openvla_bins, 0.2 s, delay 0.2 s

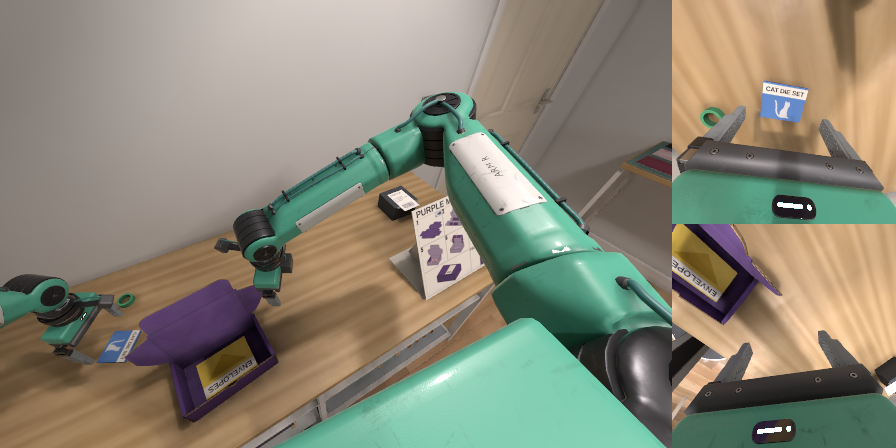R -140 137 625, -1 56 83, 0 -83 56, 98. L -598 286 658, 0 71 71, 2 71 -71, 110. Base. Head -23 45. Camera 750, 0 -71 -71

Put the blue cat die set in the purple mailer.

128 128 128 128 128 128 227 128 140 142 128 127 127 254 128 128 128 128 128
